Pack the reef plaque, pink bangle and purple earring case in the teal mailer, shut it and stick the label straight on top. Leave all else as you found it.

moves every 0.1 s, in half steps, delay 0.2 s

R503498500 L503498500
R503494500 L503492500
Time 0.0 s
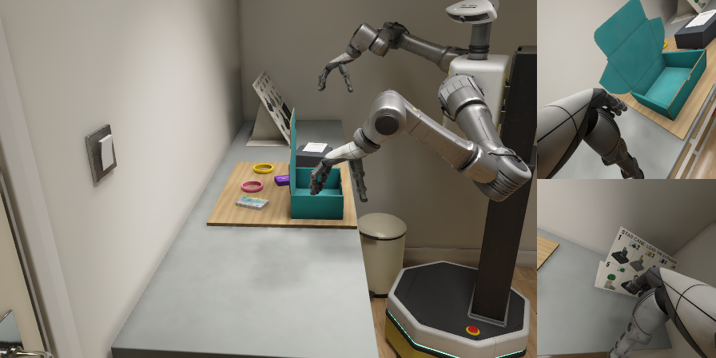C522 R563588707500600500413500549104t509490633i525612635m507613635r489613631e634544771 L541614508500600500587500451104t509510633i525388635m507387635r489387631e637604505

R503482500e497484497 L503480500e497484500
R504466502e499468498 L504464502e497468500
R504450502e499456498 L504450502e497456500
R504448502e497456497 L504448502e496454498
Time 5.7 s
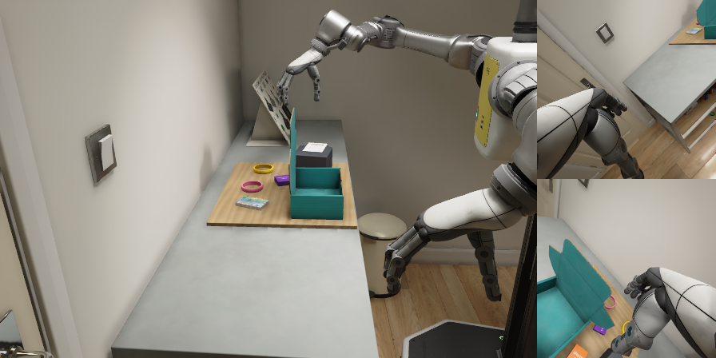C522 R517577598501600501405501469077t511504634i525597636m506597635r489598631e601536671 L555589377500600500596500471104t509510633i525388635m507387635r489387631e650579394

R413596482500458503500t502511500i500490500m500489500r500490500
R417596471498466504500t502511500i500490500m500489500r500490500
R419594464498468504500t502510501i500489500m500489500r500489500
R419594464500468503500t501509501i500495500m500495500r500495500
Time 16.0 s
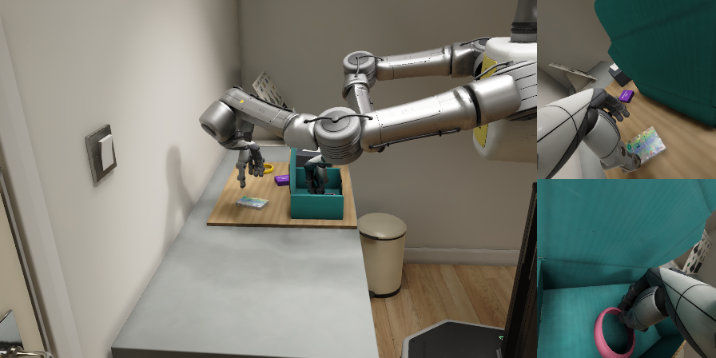C522 R531640565500600500437500578000t517542634i524557635m506555636r489552632e573558624 L482624561507600499455502411071t512492634i525406635m506405635r489405631e538573495

Rt496512495
Rt495512495
R501500502t497507498i500497499m500497499 L504512499
R501502502t500501500i500499500m500499500 L503542497
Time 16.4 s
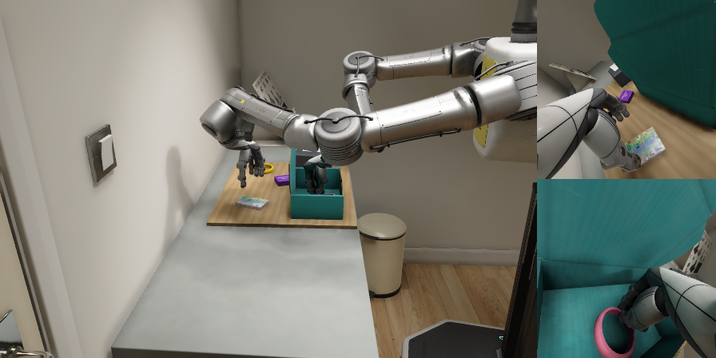C522 R531640565500600500437500578000t517542634i524557635m506555636r489552632e573558624 L483624561507600499455502411071t512492634i525406635m506405635r489405631e538573494

Rt500499500i500501500m500501500r500501500 L503566497
L503570497
R504490502i500502500m500502500r500502500 L504560499
R504464502t500499500r500502500 L504546499
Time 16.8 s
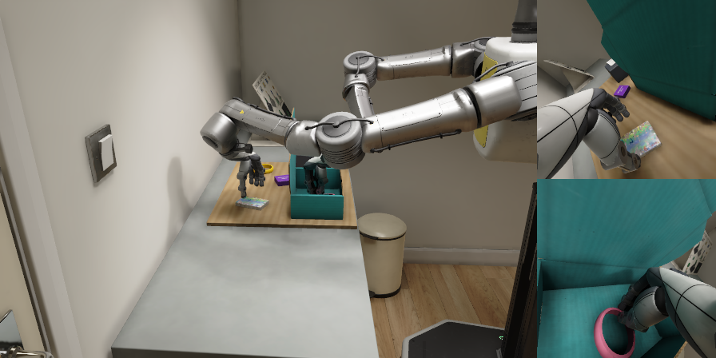C522 R531640565500600500437500578000t517541634i524558635m506556636r489552631e573558624 L482634560507600499455502411071t512492634i525406635m506405635r489405631e539576497

R503434500t499496500i500505500m500505500r500505500 L506528500
R503406500t499493500i500508500m500510499r500511500
R503392500t498490500i500511500m500513499r500516500e502434511
R501392502t498489500i500512501m500512500r500511500e503426510
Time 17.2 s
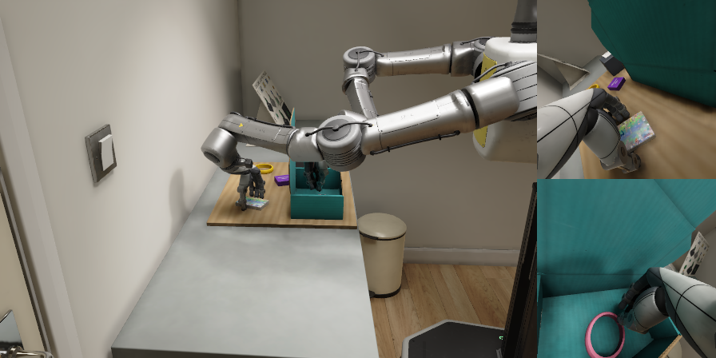C522 R531631565500600500437500578007t516538634i524562635m506560636r489556631e573554625 L482642560507600499455502411071t512493634i525406635m506405635r489405631e541579501

R500406500t498489500i500512501m500511501r500513500e504430502
R500426500t498489500i500512500m500511500r500512500e505434496
R501452502t498489500i500511500m500511500r500515500e505444493
R501478502t498489500i500511500m500511500r500513500e503470497
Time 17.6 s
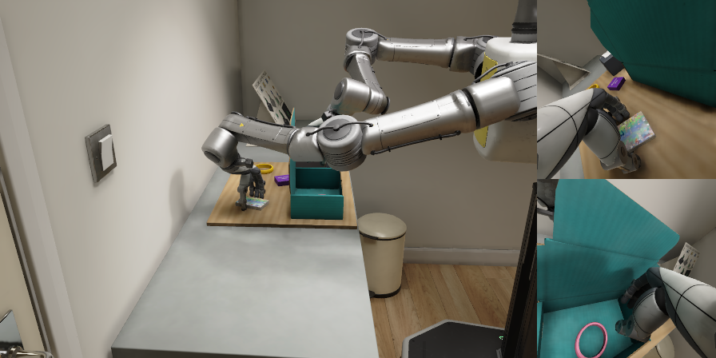C522 R531609565500600500437500578039t514523634i524579636m506577636r489576631e574536627 L482642560507600499455502411071t512493634i525406635m506405635r489405631e541579501

Rt498489500i500511500m500511500r500512500e500494497
Rt498489500i500511500m500511500r500511500
Rr500508500
R503498500t500497500i500503500
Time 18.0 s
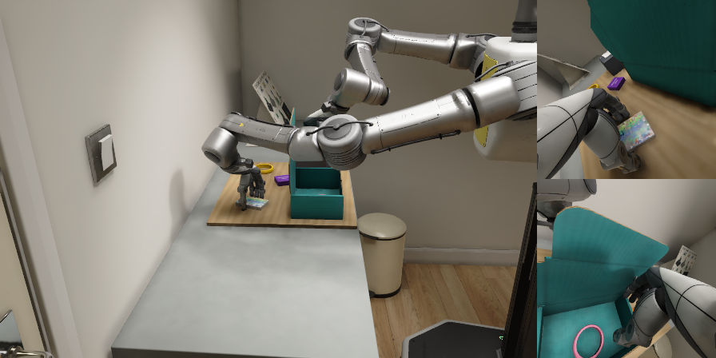C522 R531606565500600500437500578063t512511634i524591636m507590636r489590632e574532626 L482642560507600499455502411071t512493634i525406635m506406635r489405631e541579501

hold
R503498500
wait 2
R505486527498498501500 Lt500497500i500504500m500503500r500503500
R507470560498496501500 L506498498t501495500i500506500m500505500r500505500
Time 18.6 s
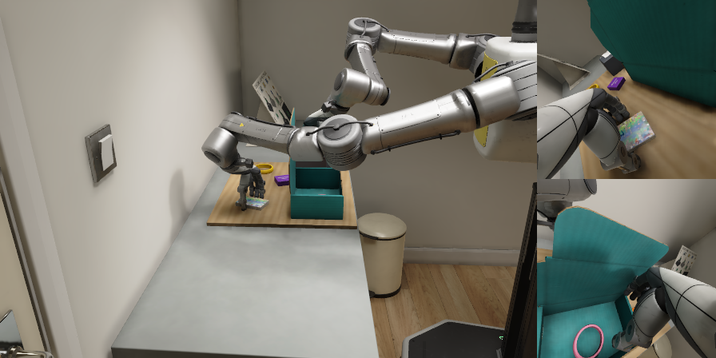C522 R531606565500600500437500578073t511506634i524596636m507595636r489596631e574532626 L482642560507600499455502411071t512493634i525406635m506406635r489405631e541579501

R510458592498494501500 L506498500r500505500
R513452607500492500500e551466599 L507498502t501495500i500505500m500505500r500505500
R515448613500490500500e563464604 Lt501495500i500505500m500505500r500505500
R514448612500490500500e570468600 Lt501495500i500505500m500505500r500505500
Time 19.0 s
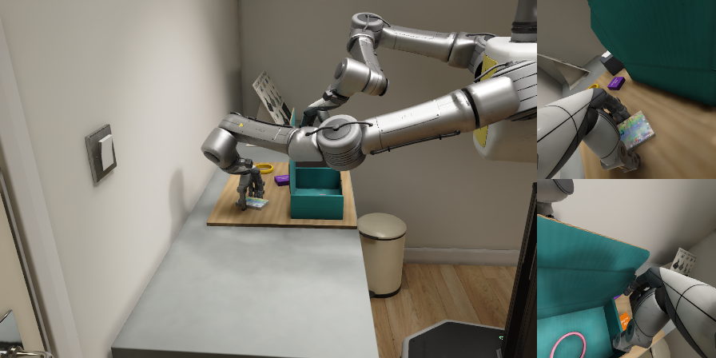C522 R532600578499600499434500575073t511506634i524596636m507595636r489596631e579529637 L482642560507600499455502411064t512491634i525412635m507409635r489410631e541579501

R513448610500490500500e575474594 Lt501495500i500505500m500505500r500505500
R508448611500490500500e582474590 Lt501495500i500505500m500505500r500505500
R497450610498486501500 Lt501495500i500501500m500505500r500505500
R482454605498478501500 Lt500499500i500499500m500505500r500501500
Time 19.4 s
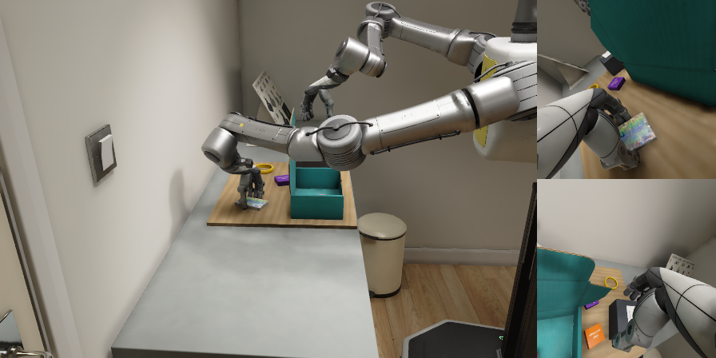C522 R535589602499600499429500570073t511506634i524596636m507595636r489596631e593521659 L482642560507600499455502411056t512487634i525417635m507414635r489416631e541579501

R449464585498466504500 Lm500505500r500499500
R419478559497456505500 Lm500505500
R406508523495444507500e499534511 Lt500495500i500502500m500500499r500501500
R413542490494438505500e482542500 L505498496t501489499i500505499m500501499
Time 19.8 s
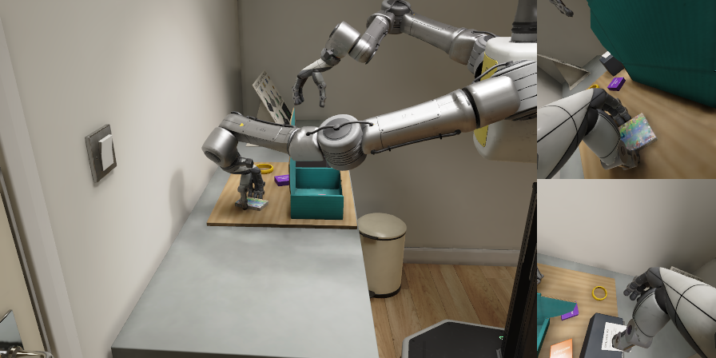C522 R528581622498600497416500555073t511506634i524596636m507595636r489596631e610519674 L482642561507600499455502411055t512488634i525417635m506418635r489417631e541579501

R435572464494436505500 L505488496t501483499i500508499m500503499r500502500
R457592447491438505500 L506474498t501484498m500504499r500502499
R479602439491442505500 L506456498t501484498i499508499m500506499r500503499
R492606436493444504500 L506446498t501485498
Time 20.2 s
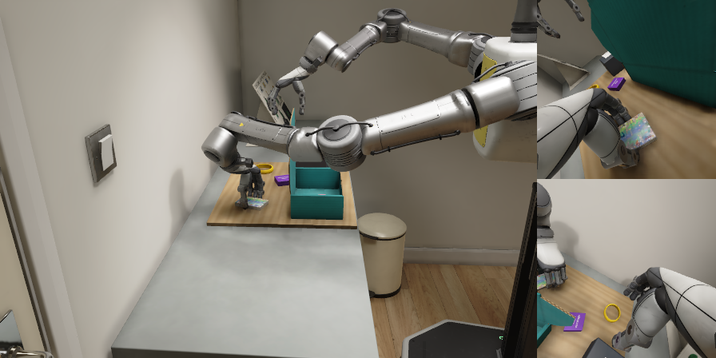C522 R511591620499600492401500514073t511507634i524596636m507596636r489596631e609527675 L482641560507600499455502411052t513485634i525418635m507417635r489417632e541579500

R497606434491446502500e461564476 L506448498t501485498i499509499r500502500
R496602437493450501500e461550470 L504458499t501485498
R497584447493460501500 L503476497t501485498e495484507
R499564459494470500500 Lt501485498
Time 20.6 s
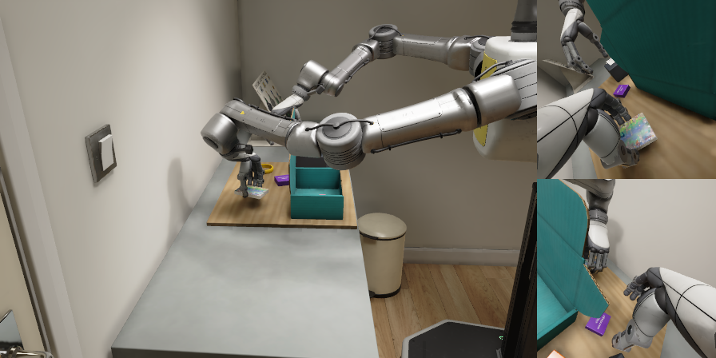C522 R508612608502599487403498474073t511507634i524596636m507596636r489596631e603540673 L482631560507600499455502411051t513485634i525418635m507418635r489417631e540577496

R500530476497484500500 Lt501485498r500503500
R504512489498494501500 Lt501484498
Lt501484498
Lt501484498
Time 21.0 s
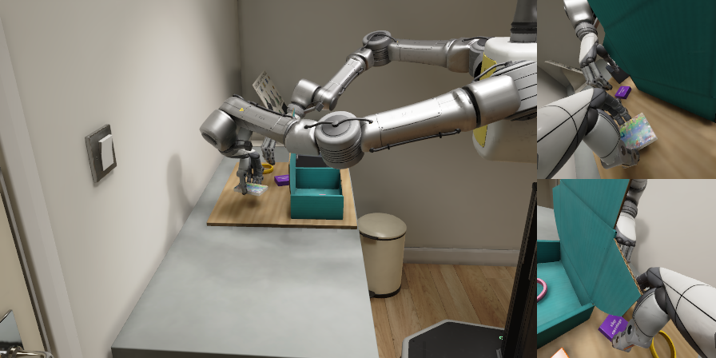C522 R508624601504599485410497457073t511507634i524596636m507596636r489596631e597546669 L482630560507600499455502411051t513486634i525419635m507418635r489418632e539576495

Lt500484498
Lt500484498i500508499
R503500497 Lt500484498
R505500496 L505496496t500484498
Lt500484498
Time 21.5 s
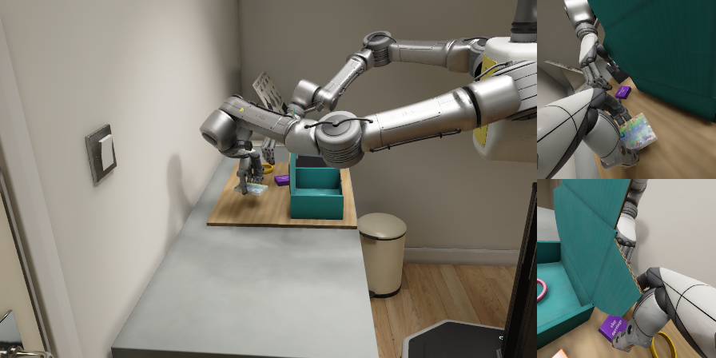C522 R507624601504599484410497457073t511507634i524596636m507596636r489596631e597546669 L482630560507600499455502411051t513486634i525419635m507418635r489418632e539576495

R503498497 Lt500484498
Lt500484498
Lt500484498
R502512499 L507490484500498500500t500484498
R502538499 L506476455500496500500t500484498i499508499
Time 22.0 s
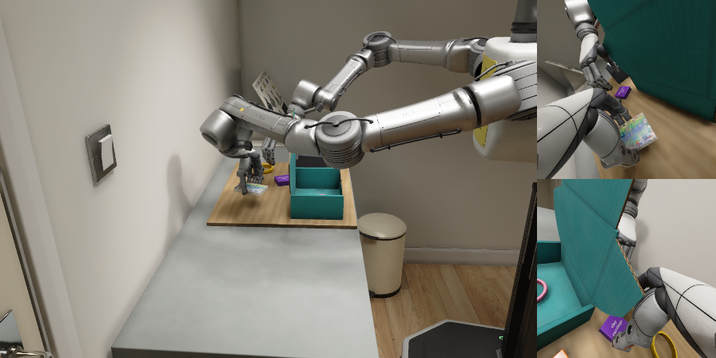C522 R508624600504599484410497457073t511507634i524596636m507596636r489596631e597546669 L482630560507600499455502411051t513486634i525419635m507418635r489418632e539576495

R502558496 L507460423501494502500t500484498
R500562494 L508450398503494503500t500484498
R502554496 L509446384503494503500t500484498
R504544499 L509442382501492502500t500484498e515482400
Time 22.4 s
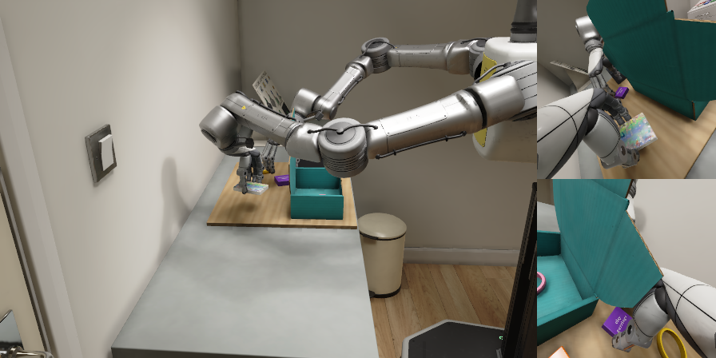C522 R507634600504599484410497457073t511507634i524596636m507596636r489596631e596554667 L483623546505600499458502409051t513486634i525418635m507418635r489418632e540577478

R504528502 L512440382501492502500t500484498e517474403
R503512500500500500500 L513442383501492502500t500484498
L527444387501492502500t500484498
R503498500 L546448394501490502500t500484498
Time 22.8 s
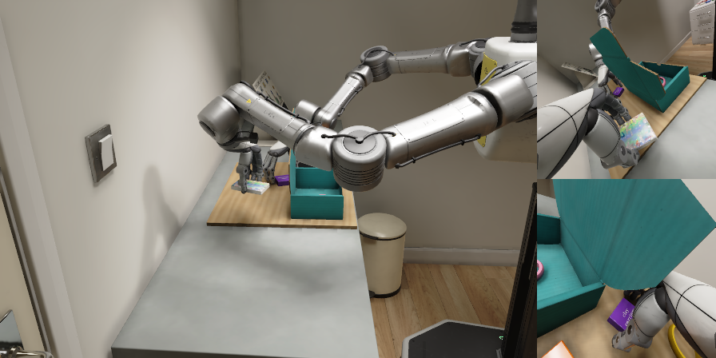C522 R507641600504599484410497457073t511507634i524596636m507596636r489596631e596559666 L484613525503600501462502407051t513486634i525419635m507418635r489418632e543574460

L574458411501490502500t500484498
L599470431501490502500t500484498
L620482458501490502500t500484498
L627492486501492502500t500484498e578484410
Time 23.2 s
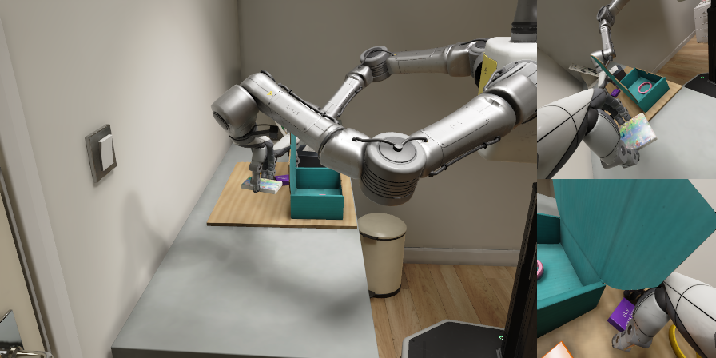C522 R507641600504599484410497457073t511507634i524596636m507596636r489596631e596559666 L498603502500600502470502405051t513486634i525419635m507418635r489418632e557571431

L626502518501492502500t500484498e563490435
L614508553501490502500t500484498e540500463
L589514585503490500500t500484498m500505499
L558518608503490500500t500484498
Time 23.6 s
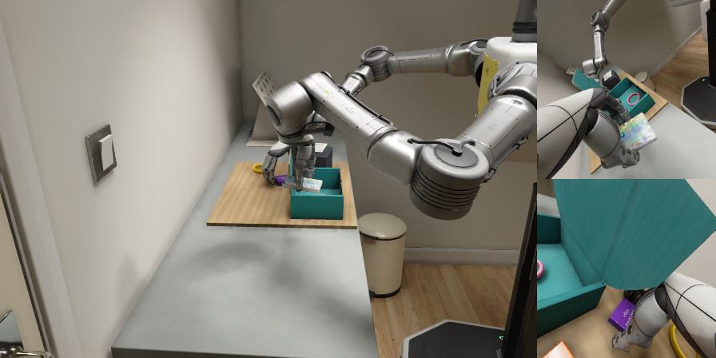C522 R507641600504599484410497457073t511507634i524596636m507596636r489596631e596559666 L520603503497600502475501403051t513486634i525419635m507418635r489418632e569569417

L536520625501490502500t500484498
L523518631503492503500t500484498
L518516632503492503500t500484498
L517516630503492503500t500484498
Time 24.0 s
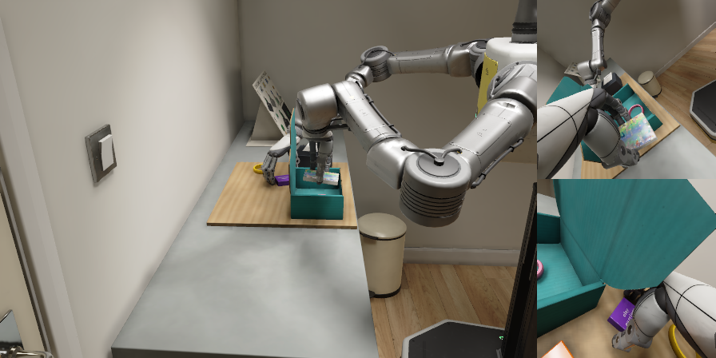C522 R507641600504599485410497457073t511507634i524596636m507596636r489596631e596559666 L531607525496600502483501402051t513486634i525419636m507418635r489418632e566574422

L516526620503492503500t500484498
L515544606503494503500t500484498
L511560577503496503500t500484498
L507574542503498503500t500484498
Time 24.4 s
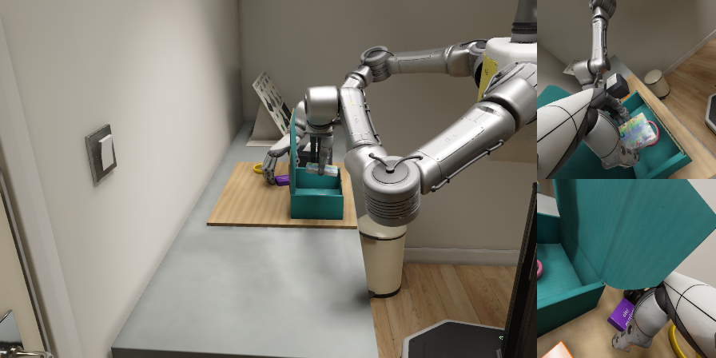C522 R507641600504599484410497457073t511507634i524596636m507596636r489596631e596559666 L534612550495600502488501401051t513486634i525419636m507418635r489418632e555584441

L505576515t500484498
L504568502t500484498
L503556500t500484498
L501542502t500484498
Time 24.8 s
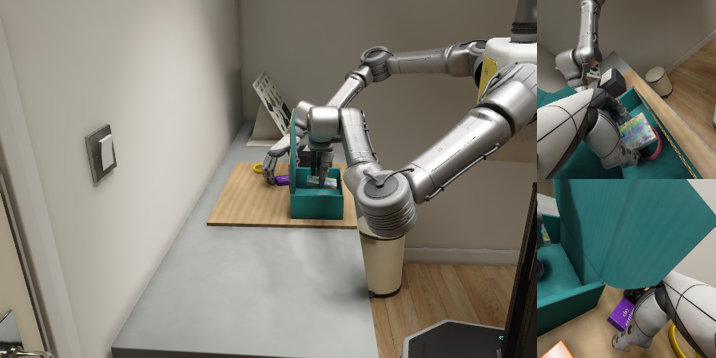C522 R507641600504599484410497457073t511507634i524596636m507596636r489596631e596559666 L535628558494600503489502401051t513486634i525419636m507418635r489418632e556596449

L501526502t500484498
Lt500484498
Lt500484498
L503498500t500484498
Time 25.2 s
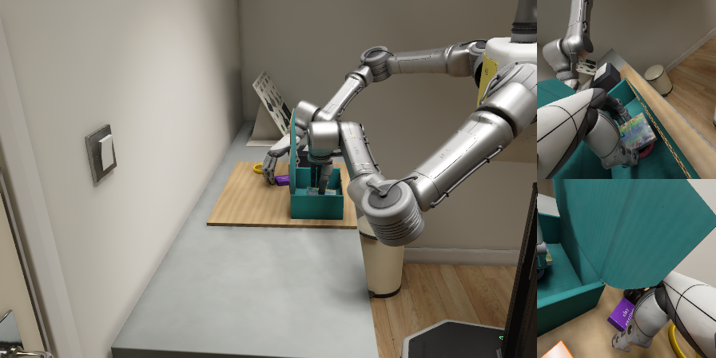C522 R507641600504599484410497457073t511507634i524596636m507596636r489596631e596559666 L534635558494600503489502401051t513486634i525419636m507418635r489418632e558599449

Lt500484498
Lt500484498
Lt500484498
R503496500 L501498502t500484498
Lt500484498
Lt500484498
R503498500 Lt500484498
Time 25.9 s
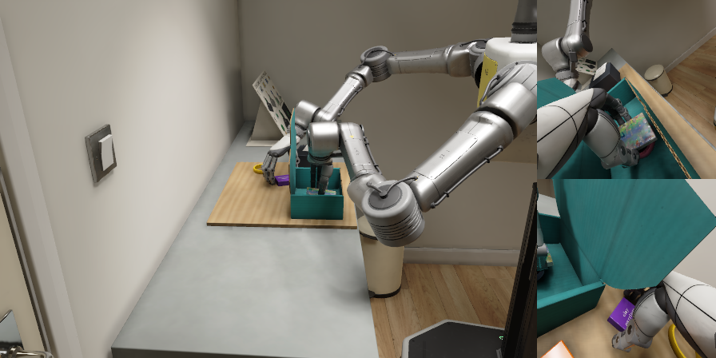C522 R507641600504599484410497457073t511507634i524596636m507596636r489596631e596559666 L534635558493600503489502401051t513486634i525419636m507418635r489418632e558600449

Lt499484498
Rt500499500m500498500r500499500 Lt500488499i499506499m500504500
R503500500t500502500i500496500m500495500r500495500 L502500499t500496500i500502500m500501500r500501500
R503502500 Lt500501500i500499500m500499500r500499500
Ri500496500m500495500r500495500 L503500500
Rt500502500i500496500m500495500r500495500 L503494500i500499500m500499500r500499500
Rt500502500i500496500m500495500r500495500 L506466500t500501500i500499500m500499500r500499500
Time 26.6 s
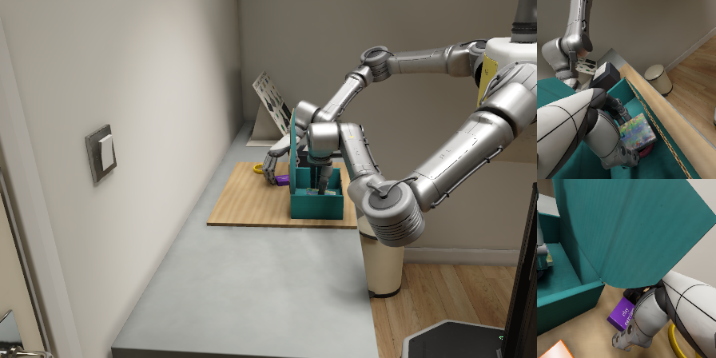C522 R507641600504599484410497457068t512508634i524593636m506591636r489592631e596559666 L534635558493600503489502401054t512487634i525417636m507417636r489417632e558600449

Rt500502500i500496500m500495500r500495500 L507432499t500502500i500496500m500495500r500495500
Rt500503500i500496500m500495500r500495500 L510400499t499505500i500491500m500492500r500491500e472456508
Rt501503500i500496500m500495500r500495500 L510378499t499506500i500491500m500491500r500491500
Rt501503500i500495500m500495500r500495500 L510370499t499503500
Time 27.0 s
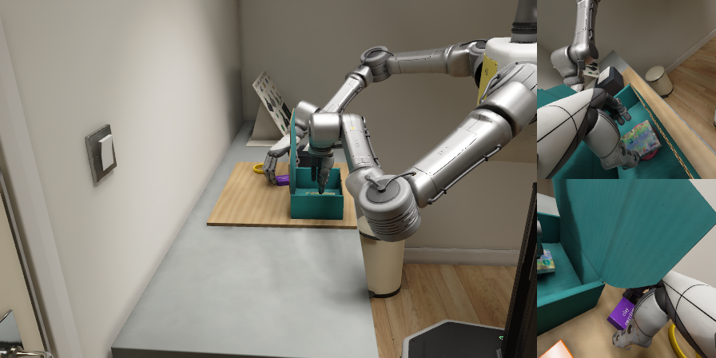C522 R507641600504599484410497457060t512510634i524588636m506585636r489586631e596559666 L535626558493600503489502401058t512489634i525415636m507414636r489414632e557597449

Rt501504500i500495500m500494500r500495500 L513368500
Rt501504500i500494500m500494500r500495500 L513368500t500499500i500499500
Rt500500499i500498500m500499500r500495500 L510368497499498498500
Rt500506499i500497499m500499499 L502372480500490497500
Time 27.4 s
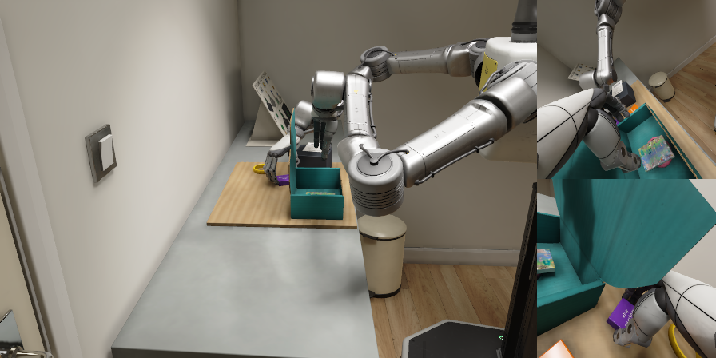C522 R507641600504599484410497457052t512513634i524583636m506579636r489579632e596559666 L537600558493600503489502401070t512493634i525407636m507406636r489406632e550583451

Rt501512499i500495499m500498499 L490384461500478494500
Rt501517499i500493499m500496499 L473412428505460490500
R503498497t501515499 L456440403507444486500
Rt501516498i499490498m500493498r500497499 L448472387507436486500
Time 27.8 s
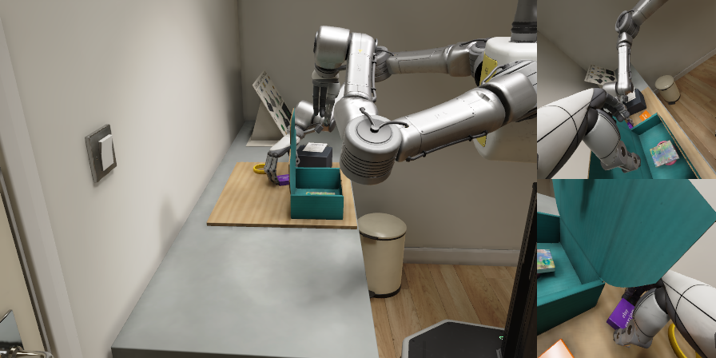C522 R507641600504599484410497457050t513514634i525581635m506578635r489576632e596559666 L536575552495600503501503400069t512492634i525407636m507406636r489406632e545567449

Rt501515498 L444490382508434488500e565492407
Rt501515498 L445498384511434488500
Rt501516498 L447500390511436491500
Rt501516498 L457500407508446493500
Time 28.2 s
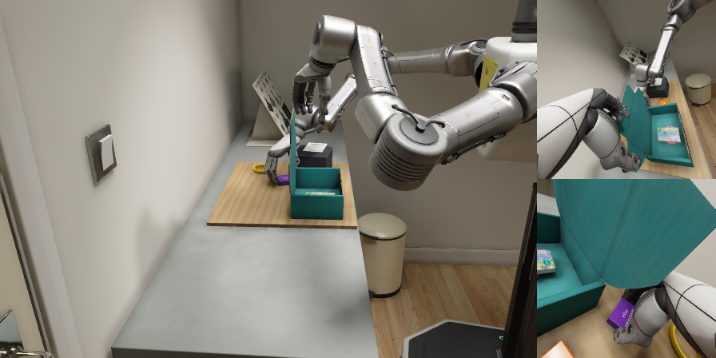C522 R507641600504599484410497457048t513515634i525580635m507578635r489575631e596559666 L525569529502600509545507411070t512492634i525407636m507406636r489406632e556561430

R504496502t501516498 L468500432506462495500
R503488503t501516498 L484500466503480497500
R501476502t501516498 L497502490500492500500
R503460500t501516498 L501500502
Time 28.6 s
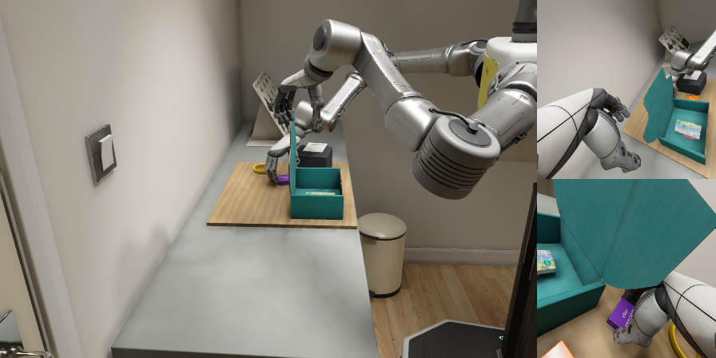C522 R507641600504599485410497457048t513515634i525580635m507578635r489575631e596559666 L516569512504599517573509432070t512492634i525407636m507406636r489406632e570559415

R503450500t501516498
R503450500t501516498e497460500
R503458500t501516498
R504476499t501516498
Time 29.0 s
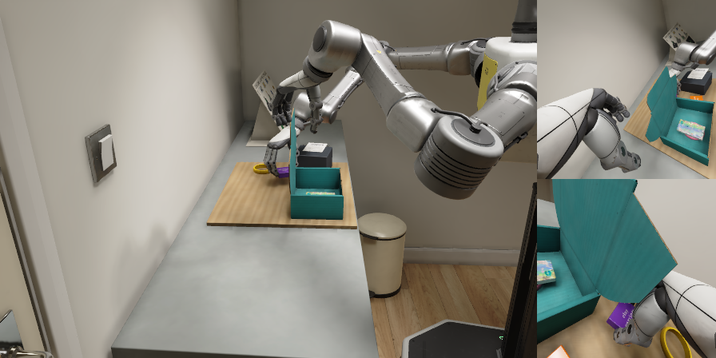C522 R507633600504599484410497457048t513515634i525580635m507577635r489575631e596555667 L516569511503599517574509433070t512492634i525407636m507406636r489406632e571558414

Rt501516498
R503498503t501516498
Rt501516498
Rt501516498i500492499
